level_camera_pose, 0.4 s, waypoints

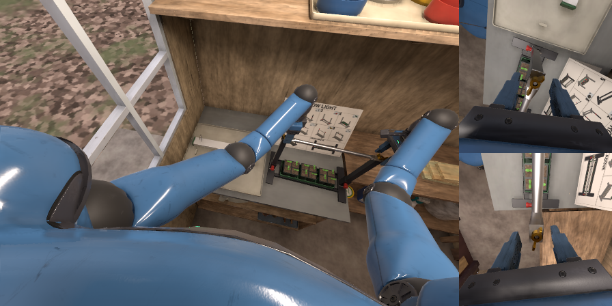R 640 627 357, 0 100 0, 7 0 100, 52. L 258 627 467, 1 100 0, 11 0 99, 52. Base. Camera 952, 0 86 51, 100 0 0
R660657339500600500507500600052 L564657367501600500511500599052 B500500500

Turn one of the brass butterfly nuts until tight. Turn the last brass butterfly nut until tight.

R660657339500600500430500572052 L564657367500600501434500575052
